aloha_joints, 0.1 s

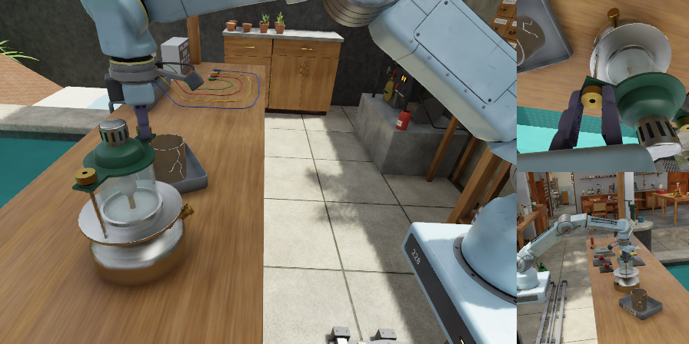R joints 23 51 30 58 -50 90 -50, 701 -117 234, 1 0 -100, -44 90 0, 23. Torso joints 577. Base. Camera 504 343 460, -1 -84 -55, -100 -2 5
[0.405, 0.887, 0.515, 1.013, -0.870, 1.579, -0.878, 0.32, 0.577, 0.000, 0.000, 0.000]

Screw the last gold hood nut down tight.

[0.357, 0.889, 0.422, 0.975, -0.805, 1.587, -0.459, 0.20, 0.577, 0.000, 0.000, 0.000]
